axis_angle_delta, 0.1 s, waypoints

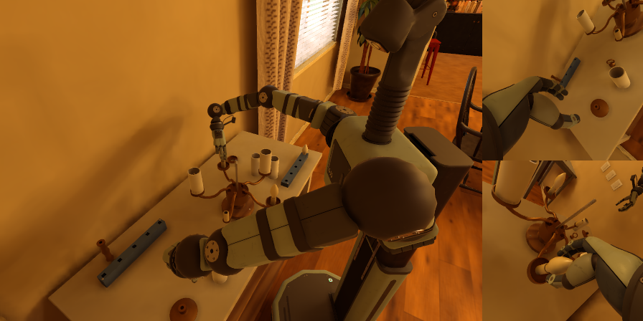R 499 -404 964, 0 -1 -100, -18 98 -1, 39, tips 12 14 104, 20 65 105, 5 65 105, -8 34 55. L 524 239 1090, -1 1 -100, -71 71 2, 42, tips 13 -12 104, 20 -66 106, 5 -67 106, -8 -34 55. Base. Camera 380 552 1642, 3 -80 -60, -100 -2 -2

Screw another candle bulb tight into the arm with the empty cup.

right position: 0.0 0.2 0.1; rotation: 0.02 0.02 1.00 11.4; gripper: 3.9; thumb: 0.0 0.0 0.0; index: 0.1 0.0 0.0; middle: 0.0 0.0 0.0; ring: 0.0 0.0 0.0
left position: 0.0 0.2 0.0; rotation: -0.98 0.07 0.16 0.1; gripper: 4.2; thumb: 0.1 0.0 0.1; index: 0.0 0.0 0.0; middle: 0.0 0.0 0.0; ring: 0.0 0.0 0.0
base: 0.0 0.0 0.0
